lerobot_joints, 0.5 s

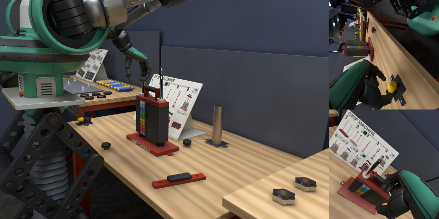R joints 112 11 -108 119 65 -80 112, 364 70 312, 0 0 -100, 100 1 0, 36, tips 15 21 124, 21 73 125, 4 72 125, -12 73 121, -27 75 109. L joints -26 34 40 72 99 -83 -159, 257 534 54, 66 1 -75, -2 100 0, 20, tips 15 -23 124, 15 -71 125, 6 -43 74, -10 -40 66, -21 -39 59. Torso joints 347. Base. Camera -227 -940 483, 57 78 -25, 81 -59 2
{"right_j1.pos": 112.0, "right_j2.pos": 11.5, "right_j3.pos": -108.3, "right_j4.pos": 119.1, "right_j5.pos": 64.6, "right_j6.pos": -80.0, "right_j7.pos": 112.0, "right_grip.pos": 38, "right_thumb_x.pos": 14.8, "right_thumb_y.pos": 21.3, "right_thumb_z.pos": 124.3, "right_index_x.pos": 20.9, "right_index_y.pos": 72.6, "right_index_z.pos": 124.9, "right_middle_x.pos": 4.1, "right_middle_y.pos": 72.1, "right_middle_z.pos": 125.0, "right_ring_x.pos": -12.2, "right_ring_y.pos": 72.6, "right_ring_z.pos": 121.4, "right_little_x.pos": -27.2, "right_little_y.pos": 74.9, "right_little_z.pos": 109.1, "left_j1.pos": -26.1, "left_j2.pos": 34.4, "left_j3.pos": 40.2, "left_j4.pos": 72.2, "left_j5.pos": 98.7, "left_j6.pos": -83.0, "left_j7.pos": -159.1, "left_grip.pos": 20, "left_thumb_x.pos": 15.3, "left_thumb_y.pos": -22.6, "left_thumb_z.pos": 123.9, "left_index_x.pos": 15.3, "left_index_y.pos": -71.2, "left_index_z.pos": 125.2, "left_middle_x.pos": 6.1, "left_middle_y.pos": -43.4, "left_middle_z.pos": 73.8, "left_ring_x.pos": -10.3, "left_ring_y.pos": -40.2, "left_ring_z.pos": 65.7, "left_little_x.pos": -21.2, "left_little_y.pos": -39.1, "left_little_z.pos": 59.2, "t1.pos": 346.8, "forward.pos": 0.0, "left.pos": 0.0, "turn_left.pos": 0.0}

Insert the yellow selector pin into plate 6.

{"right_j1.pos": 112.1, "right_j2.pos": 11.6, "right_j3.pos": -108.2, "right_j4.pos": 119.2, "right_j5.pos": 64.7, "right_j6.pos": -80.0, "right_j7.pos": 112.0, "right_grip.pos": 38, "right_thumb_x.pos": 14.7, "right_thumb_y.pos": 22.0, "right_thumb_z.pos": 124.7, "right_index_x.pos": 20.8, "right_index_y.pos": 72.6, "right_index_z.pos": 124.9, "right_middle_x.pos": 4.1, "right_middle_y.pos": 72.0, "right_middle_z.pos": 124.9, "right_ring_x.pos": -12.2, "right_ring_y.pos": 72.8, "right_ring_z.pos": 121.4, "right_little_x.pos": -27.1, "right_little_y.pos": 74.8, "right_little_z.pos": 109.1, "left_j1.pos": -21.6, "left_j2.pos": 35.0, "left_j3.pos": 35.4, "left_j4.pos": 66.7, "left_j5.pos": 98.4, "left_j6.pos": -80.3, "left_j7.pos": -161.4, "left_grip.pos": 21, "left_thumb_x.pos": 15.1, "left_thumb_y.pos": -22.2, "left_thumb_z.pos": 124.7, "left_index_x.pos": 15.3, "left_index_y.pos": -70.9, "left_index_z.pos": 126.0, "left_middle_x.pos": 6.1, "left_middle_y.pos": -43.5, "left_middle_z.pos": 74.2, "left_ring_x.pos": -9.9, "left_ring_y.pos": -40.2, "left_ring_z.pos": 66.2, "left_little_x.pos": -21.2, "left_little_y.pos": -39.1, "left_little_z.pos": 58.7, "t1.pos": 346.1, "forward.pos": 0.0, "left.pos": 0.1, "turn_left.pos": 0.0}
